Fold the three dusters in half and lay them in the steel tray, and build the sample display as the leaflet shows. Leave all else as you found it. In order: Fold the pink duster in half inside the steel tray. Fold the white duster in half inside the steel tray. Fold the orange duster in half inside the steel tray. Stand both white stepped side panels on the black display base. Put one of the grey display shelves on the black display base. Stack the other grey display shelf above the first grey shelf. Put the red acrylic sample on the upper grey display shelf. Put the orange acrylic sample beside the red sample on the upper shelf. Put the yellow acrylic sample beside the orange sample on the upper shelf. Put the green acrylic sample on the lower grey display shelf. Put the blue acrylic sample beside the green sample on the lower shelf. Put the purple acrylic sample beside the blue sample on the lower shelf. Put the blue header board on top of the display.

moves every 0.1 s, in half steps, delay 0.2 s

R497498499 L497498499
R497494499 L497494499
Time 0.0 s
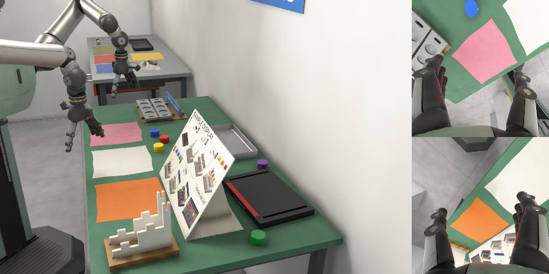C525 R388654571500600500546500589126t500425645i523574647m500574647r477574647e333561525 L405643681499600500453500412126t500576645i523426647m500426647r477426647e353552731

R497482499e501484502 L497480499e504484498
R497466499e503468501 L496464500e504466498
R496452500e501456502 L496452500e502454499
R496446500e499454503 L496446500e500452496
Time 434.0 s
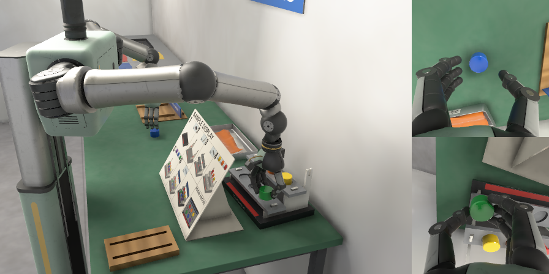C525 R550666511500600500438500578039t500473644i523522645m500531647r477520645e493567469 L440681675500600500512500599069t500545645i523458647m500457647r477457646e374575676

R474500591
R473500589
R475502584
R478506578
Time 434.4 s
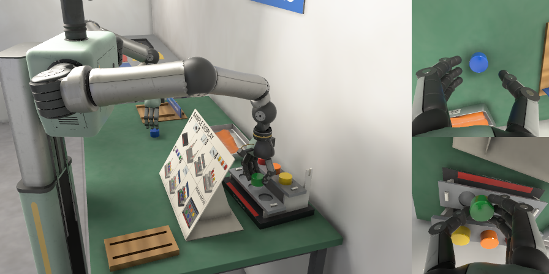C525 R545667531500600500438500578039t500473644i523522645m500531647r477520645e493568482 L440681675500600500512500599069t500545645i523458647m500457647r477457646e374575676

R480508573
R484512560
R487516548
R492516530t500510498m500486497
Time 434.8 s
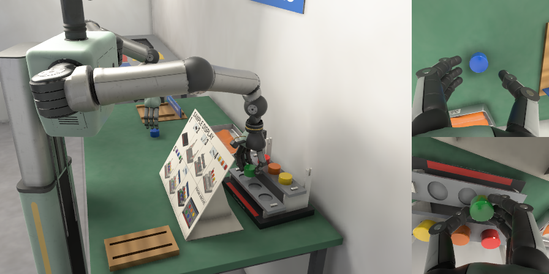C525 R541669548500600500438500578039t500473644i523522645m500531647r477520645e492571496 L440681675500600500512500599069t500545645i523458647m500457647r477457646e374575676

R495514518
R497512508
R496508502
hold
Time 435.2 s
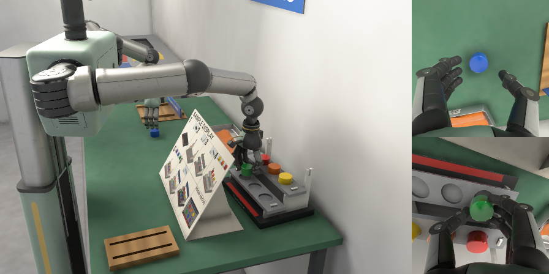C525 R539672555500600500438500578039t500473644i523522645m500530647r477520645e491575504 L440681675500600500512500599069t500545645i523458647m500457647r477457646e374575676

R497500497
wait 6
R497498497
R495500498
R491502500
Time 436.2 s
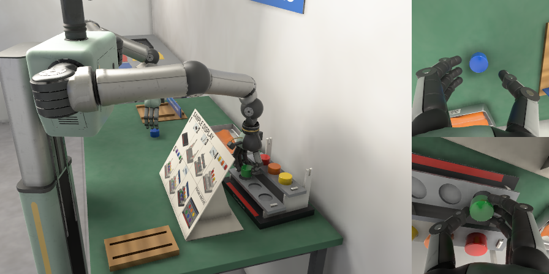C525 R539674555500600500438500578039t500473645i523522645m500530647r477520645e490576504 L440681675500600500512500599069t500545645i523458647m500457647r477457646e374575676

R491504500
R493506499
R495508498
R497508497
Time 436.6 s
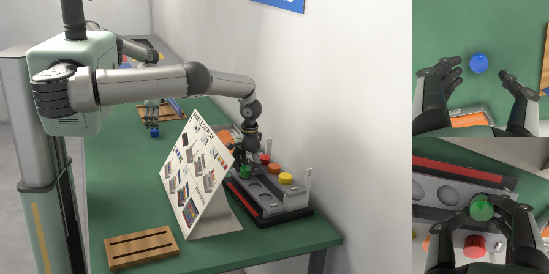C525 R539675555500600500438500578039t500473645i523522645m500530647r477520645e490576504 L440681675500600500512500599069t500545645i523458647m500457647r477457646e374575676

R497508497
R497506497
R497504497
hold
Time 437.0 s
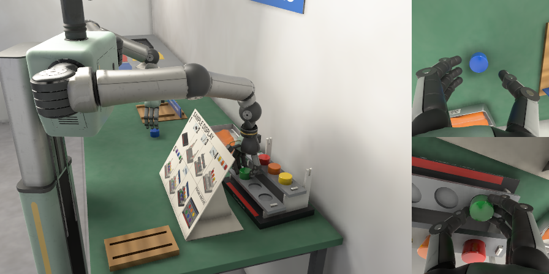C525 R538677555500600500438500578039t500473645i523522645m500530647r477520645e490577504 L440681675500600500512500599069t500545645i523458647m500457647r477457646e374575676

R499498498
hold
hold
Rt500508498i500498500m500489498
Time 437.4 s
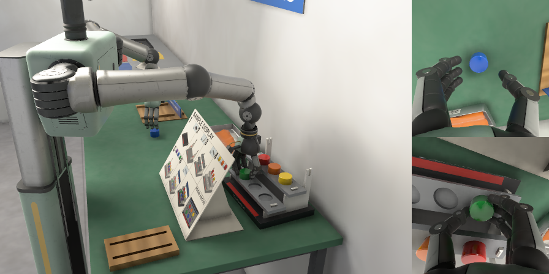C525 R538677555500600500438500578039t500473645i523522645m500530647r477520645e490578504 L440681675500600500512500599069t500545645i523458647m500457647r477457646e374575676

Rt500503500i500499500m500496500
Rt500499500i500501500m500501500r500501500
hold
Rt500499500i500501500m500501500r500502500
Ri500501500m500501500r500502500
Rt500497500i500503500m500503500r500504500
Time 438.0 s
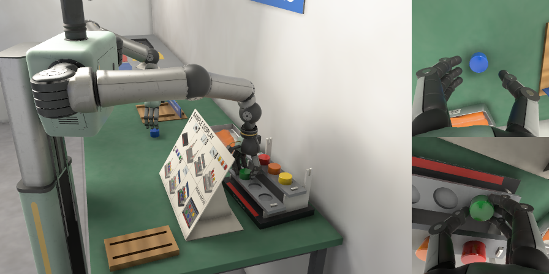C525 R538677555500600500438500578043t500471645i523523646m500532647r477521645e490578504 L440681675500600500512500599069t500545645i523458647m500457647r477457646e374575676

Rt500493500i500509501m500506500r500509501
Rt500491500i500511501m500507500r500512501
Rt500493500m500504500r500510501
Rt500496500m500501499r500507500
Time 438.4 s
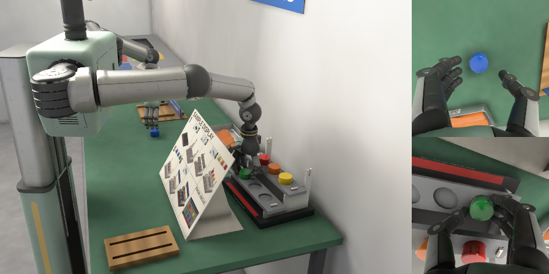C525 R538677555500600500438500578050t500468645i523528646m500536647r477527646e490578504 L440681675500600500512500599069t500545645i523458647m500457647r477457646e374575676

Rm500498499
Rm500497500r500502500
Ri500501500m500498500
hold
hold
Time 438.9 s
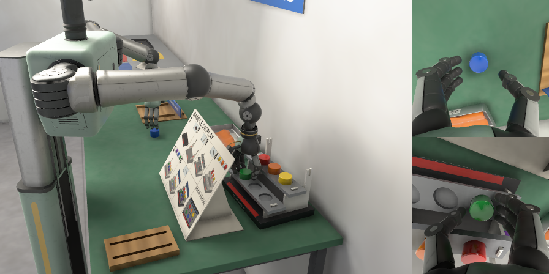C525 R538677555500600500438500578055t500463645i523535647m500536647r477535646e490578504 L440681675500600500512500599069t500545645i523458647m500457647r477457646e374575676

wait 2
R497490497
R497480497
R498468496
R497462497
R497466497
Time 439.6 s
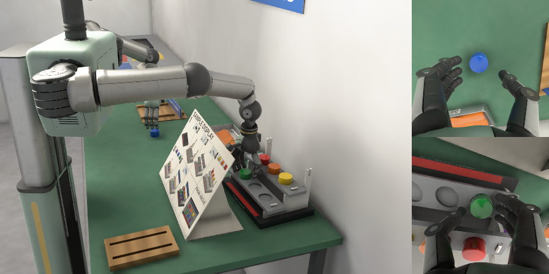C525 R538675555500600500438500578055t500463645i523535647m500536647r477535646e491577504 L440681675500600500512500599069t500545645i523458647m500457647r477457646e374575676

R497474499
R497488497
hold
hold
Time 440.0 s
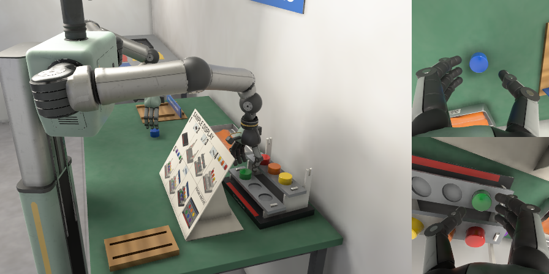C525 R538669555500600500438500578055t500463645i523535647m500536647r477535646e491572502 L440681675500600500512500599069t500545645i523458647m500457647r477457646e374575676

hold
R498494490
R500490480
R501484464
R504482450
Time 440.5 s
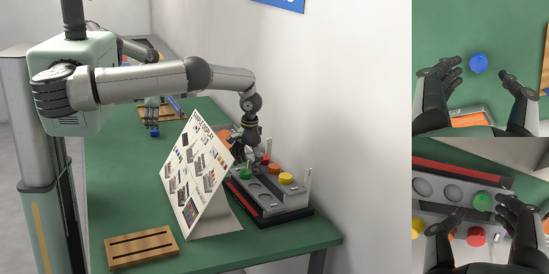C525 R538668554500600500438500578055t500463645i523535647m500536647r477535646e491572502 L440681675500600500512500599069t500545645i523458647m500457647r477457646e374575676

R509480432
R511482418e506476440
R515484407
R518488404
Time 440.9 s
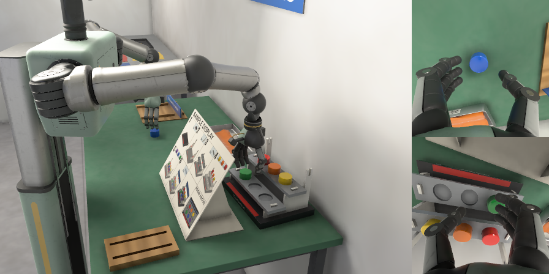C525 R540664542500600500438500578055t500463645i523535647m500536647r477535646e493569492 L440681675500600500512500599069t500545645i523458647m500457647r477457646e374575676

R520492400
R520492400
R518492399
R516488400500502500500
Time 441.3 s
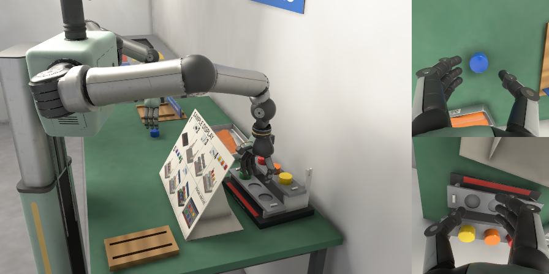C525 R545662521500600500438500578055t500463645i523535647m500536647r477535646e493565476 L440681675500600500512500599069t500545645i523458647m500457647r477457646e374575676

R510484401500504500500
R501478401500506500500e484480441
R491472403498508501500
R485466406500510500500
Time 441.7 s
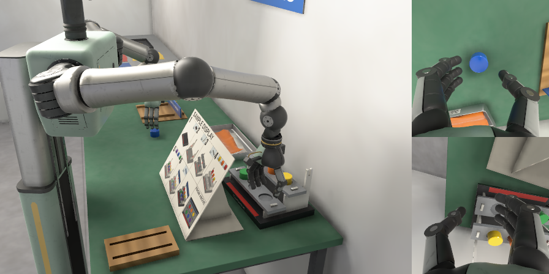C525 R548660500500600500439500579055t500463645i523535647m500536647r477535646e491563462 L440681675500600500512500599069t500545645i523458647m500457647r477457646e374575676

R479464406500512500500
R474460409500512500500
R465456415501512497500
R458450422501512497500
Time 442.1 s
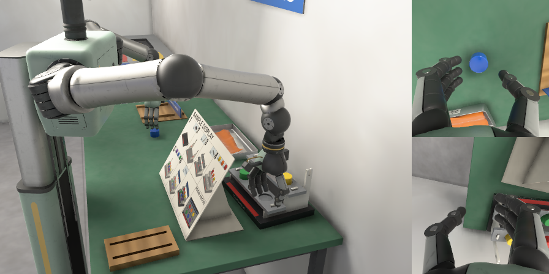C525 R545653480500600500445500584055t500463645i523535647m500536647r477535646e485558446 L440681675500600500512500599069t500545645i523458647m500457647r477457646e374575676

R448446434502514495500e441470428
R441442439502514495500
R438440441502514495500
R436438441504516494500e419474434
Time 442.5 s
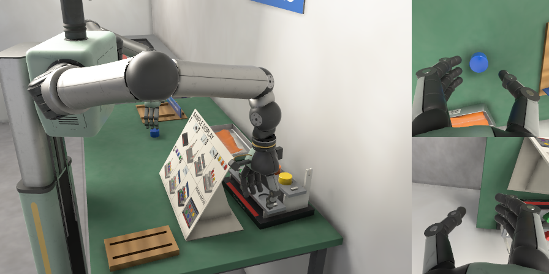C525 R536642464504600501454501589055t500463645i523535647m500536647r477535646e473552429 L440681675500600500512500599069t500545645i523458647m500457647r477457646e374575676

R437442443504516494500e417472443
R437440445504514494500
R444446451502512495500e427494456
R452456458503512497500e438490469
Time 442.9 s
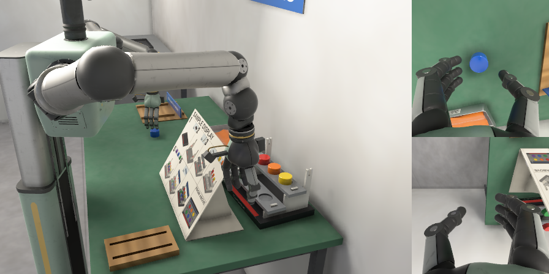C525 R523629452510599503464500593055t500463645i523535647m500536647r477535646e456546414 L440680675500600500512500599069t500545645i523458647m500457647r477457646e374575676

R466468469501508497500e457490482
R478480481499504498500e473496488
R489490490500502500500
hold
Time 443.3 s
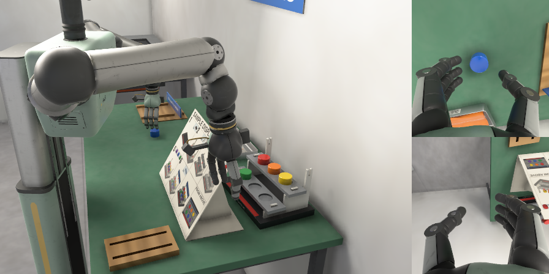C525 R514620444514599504471500596055t500463645i523535647m500536647r477535646e441545406 L439680674500600500512500599069t500545645i523458647m500457647r477457646e374575676

hold
hold
hold
hold
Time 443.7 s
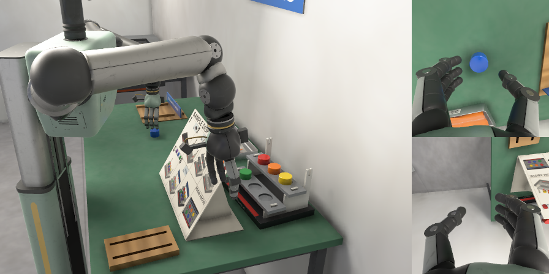C525 R513620443513599504472500596055t500463645i523535647m500536647r477535646e440545405 L440680675500600500512500599069t500545645i523458647m500457647r477457646e374575676

hold
R498498501
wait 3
L497506497
L497516497
L498524496
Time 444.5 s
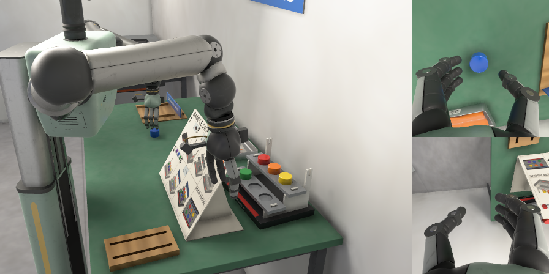C525 R513619443513599504472500596055t500463645i523535647m500536647r477535646e440545405 L440680675500600500512500599069t500545645i523458647m500457647r477457646e374575676

R497500499 L498528496
L497530499
L496526500e509512505
L497520499
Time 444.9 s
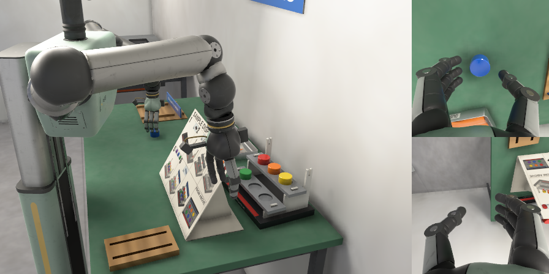C525 R513619443513599504472500596055t500463645i523535647m500536647r477535646e440545405 L439685674500600500512500599069t500545645i523458647m500457647r477457646e376576677

L499514498
R497498499 L497506499
hold
hold
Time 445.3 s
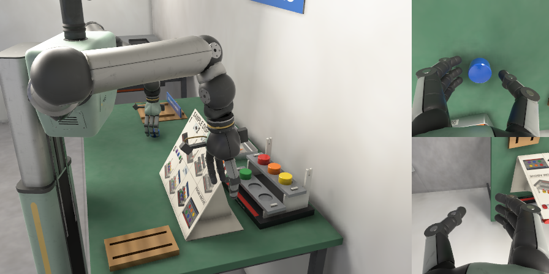C525 R513620443513599504472500596055t500463645i523535647m500536647r477535646e440545405 L439690674500600500512500599069t500545645i523458647m500457647r477457646e378577678

Lt500496500i500503500m500503500r500504500
Lt500493500i500507500m500507500r500507500
Lt500490500i500510500m500510500r500510500
Lt500488500i500512500m500511500r500511500
Lt500488500i500512500m500512500r500512500
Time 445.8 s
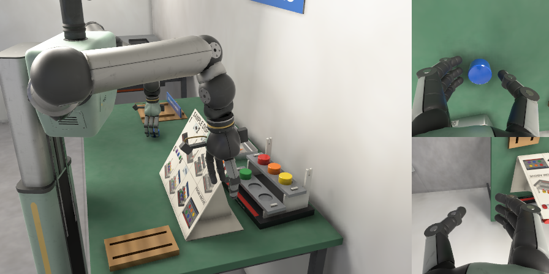C525 R513620443513599504472500596055t500463645i523535647m500536647r477535646e440545405 L439691674500600500512500599065t500542645i523460647m500460647r477460646e378577678

Lt500488500i500512500m500512500r500512500
Lt500499500i500501500m500501500r500501500
Lt500496499i500501500m500503499r500500499
Lt500491497i500502499m500506498r500501499
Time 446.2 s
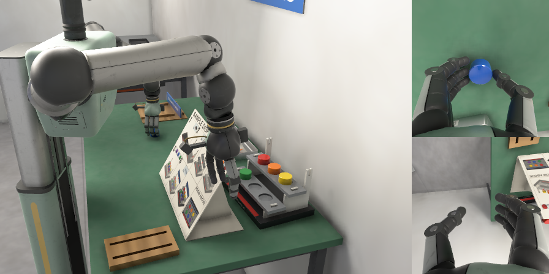C525 R513620443513599504472500596055t500463645i523535647m500536647r477535646e440545405 L439691674500600500512500599043t500531645i523472647m500471647r477471647e378577678

Lt500487496i500505498m500508497r500504498
Lm500508498r500504499
Lt500489498i500504499m500512498r500505500
Lm500514497r500504500
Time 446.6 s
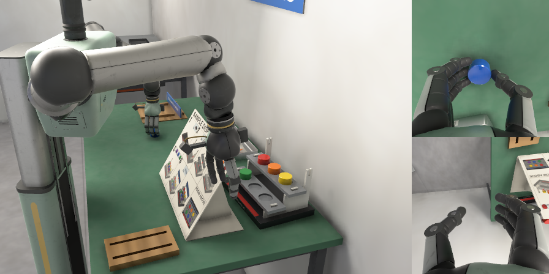C525 R513620443513599504472500596055t500463645i523535647m500536647r477535646e440545405 L439691674500600500512500599040t500527644i523477646m500470647r477476645e378577678

Li500503500m500515497
Lt500489497m500515497r500504499
Li500502500m500515497
hold
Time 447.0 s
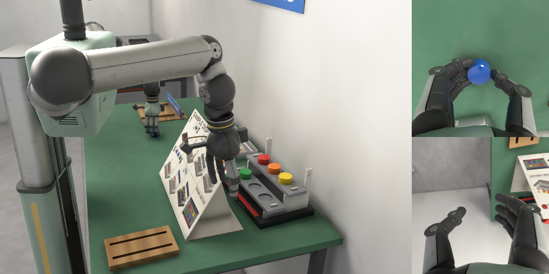C525 R513620443513599504472500596055t500463645i523535647m500536647r477535646e440545405 L439691674500600500512500599039t500527644i523480645m500470647r477478646e378577678

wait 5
L499492498
L499484498
L499474498
L503464497
L513458490
